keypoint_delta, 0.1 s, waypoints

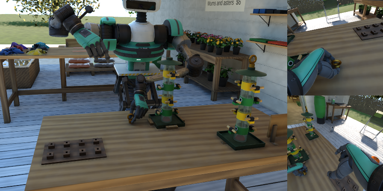R -165 182 1035, 31 90 29, 69 -1 -72, 45, tips 15 6 125, 15 88 126, 7 43 74, -10 40 66, -21 39 59. L -47 523 1207, -39 90 -20, -46 0 89, 6, tips 15 -33 124, 15 -64 125, 7 -44 70, -10 -40 62, -21 -39 56. Base. Camera 546, 1 31 95, 100 -3 0

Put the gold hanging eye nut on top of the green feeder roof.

R500500501502500496496500503t500500500i500500500m500500500r500500500l500501499 L500436503503500495498500505t501489496i502510497m500500497r500500497l500500498 B500499500
